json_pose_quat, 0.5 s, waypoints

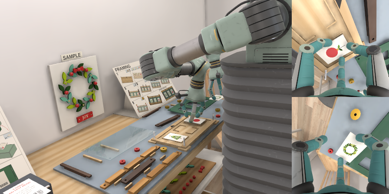R 354 -316 78, -23 1 -97, 97 -8 -23, 79, tips 0 -43 146, 43 24 147, -43 25 147. L 395 -41 45, 21 0 -98, 98 0 21, 45, tips 0 25 144, 31 -13 146, -31 -13 146. Base. Camera -139 964 492, 59 -75 -28, -80 -59 -9
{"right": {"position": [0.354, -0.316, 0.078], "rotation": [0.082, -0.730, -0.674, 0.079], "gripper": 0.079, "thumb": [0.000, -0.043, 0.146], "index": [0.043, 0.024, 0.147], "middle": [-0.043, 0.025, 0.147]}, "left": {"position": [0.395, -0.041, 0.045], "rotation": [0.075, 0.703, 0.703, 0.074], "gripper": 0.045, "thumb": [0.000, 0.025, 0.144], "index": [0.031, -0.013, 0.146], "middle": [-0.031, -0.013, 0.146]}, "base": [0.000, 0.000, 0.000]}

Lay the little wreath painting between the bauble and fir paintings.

{"right": {"position": [0.354, -0.317, 0.078], "gripper": 0.064, "thumb": [0.000, -0.044, 0.146], "index": [-0.005, 0.018, 0.131], "middle": [0.005, 0.018, 0.131]}, "left": {"position": [0.395, -0.042, 0.038], "rotation": [0.075, 0.703, 0.704, 0.074], "gripper": 0.050, "thumb": [0.000, 0.037, 0.146], "index": [0.031, -0.017, 0.146], "middle": [-0.031, -0.017, 0.146]}}
